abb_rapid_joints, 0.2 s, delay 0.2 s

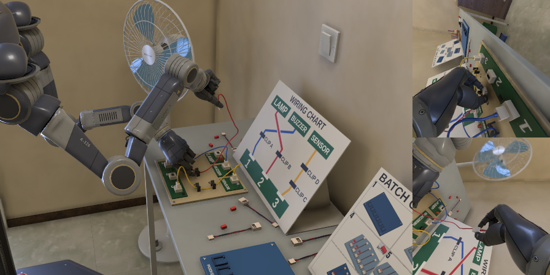R joints 19 52 -32 90 50 -78 -73, 614 -73 249, 71 0 -70, 1 100 0, 2, tips 15 36 125, 16 61 126, 7 45 65, -10 43 57, -21 41 52. L joints -26 20 0 84 23 -57 -82, 529 -70 23, 63 -1 -77, 2 100 0, 3, tips 15 -34 125, 15 -60 126, 7 -44 64, -10 -42 57, -21 -41 52. Torso joints 531. Base. Camera 210 -1248 814, 26 84 -48, 96 -30 1
T_ROB_R: MoveAbsJ [18.5,51.9,-32.1,90.3,50.2,-77.9,-73.5], vmax, fine, tool0;
T_ROB_R: g_MoveTo 2.4;
T_ROB_R: Set_thumb [15.0,35.6,124.9];
T_ROB_R: Set_index [15.5,61.1,125.9];
T_ROB_R: Set_middle [6.6,44.8,64.6];
T_ROB_R: Set_ring [-10.2,42.6,57.1];
T_ROB_R: Set_little [-21.4,40.9,52.1];
T_ROB_L: MoveAbsJ [-26.2,19.5,-0.4,84.4,23.0,-56.8,-82.4], vmax, fine, tool0;
T_ROB_L: g_MoveTo 2.7;
T_ROB_L: Set_thumb [15.1,-34.4,124.7];
T_ROB_L: Set_index [15.4,-59.8,126.2];
T_ROB_L: Set_middle [6.8,-44.2,64.4];
T_ROB_L: Set_ring [-9.9,-42.3,57.3];
T_ROB_L: Set_little [-21.3,-41.4,51.9];
Set_torso [531.4];
Set_base [0.0,0.0,0.0];

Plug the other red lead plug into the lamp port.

T_ROB_R: MoveAbsJ [17.2,50.9,-32.9,89.6,48.9,-76.7,-72.8], vmax, fine, tool0;
T_ROB_R: g_MoveTo 0.0;
T_ROB_R: Set_thumb [16.0,44.0,122.7];
T_ROB_R: Set_index [17.1,52.6,123.7];
T_ROB_R: Set_middle [6.5,44.9,64.9];
T_ROB_R: Set_ring [-10.3,42.7,57.0];
T_ROB_R: Set_little [-21.4,41.3,51.8];
T_ROB_L: MoveAbsJ [-26.0,20.1,0.0,86.0,23.0,-61.2,-79.7], vmax, fine, tool0;
T_ROB_L: g_MoveTo 0.0;
T_ROB_L: Set_thumb [16.1,-42.8,122.4];
T_ROB_L: Set_index [16.6,-51.3,123.7];
T_ROB_L: Set_middle [6.8,-44.3,64.6];
T_ROB_L: Set_ring [-10.0,-42.2,57.2];
T_ROB_L: Set_little [-21.3,-41.7,51.7];
Set_base [0.0,-0.1,0.0];
